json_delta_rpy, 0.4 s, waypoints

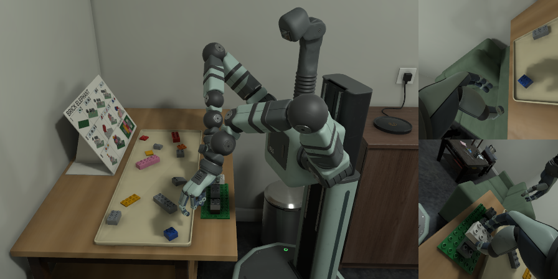R 333 -49 848, 0 0 -100, 33 94 0, 26, tips 13 20 104, 21 58 105, 6 59 105, -9 36 47. L 472 174 919, 0 0 -100, -91 -42 0, 42, tips 13 -12 104, 20 -66 105, 6 -67 105, -8 -34 55. Base. Camera 674 980 1586, -26 -84 -48, -96 29 0

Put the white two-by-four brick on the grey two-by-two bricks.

{"right": {"position": {"x": -0.4, "y": -2.0, "z": -0.5}, "grip": 0.14, "thumb": {"thumb_x": 2.5, "thumb_y": 27.2, "thumb_z": -10.0}, "index": {"index_x": -2.4, "index_y": -14.8, "index_z": -4.7}, "middle": {"middle_x": -0.5, "middle_y": -13.5, "middle_z": -4.8}, "ring": {"ring_x": 0.0, "ring_y": 0.0, "ring_z": -0.1}}, "left": {"position": {"x": 0.4, "y": 0.2, "z": -0.3}, "thumb": {"thumb_x": 0.0, "thumb_y": 0.3, "thumb_z": 0.1}, "index": {"index_x": 0.0, "index_y": -0.2, "index_z": 0.0}, "middle": {"middle_x": 0.0, "middle_y": -0.1, "middle_z": 0.0}, "ring": {"ring_x": 0.0, "ring_y": 0.5, "ring_z": 0.1}}, "base": {"forward": 0.1, "left": 0.0, "turn_left": 0.0}}
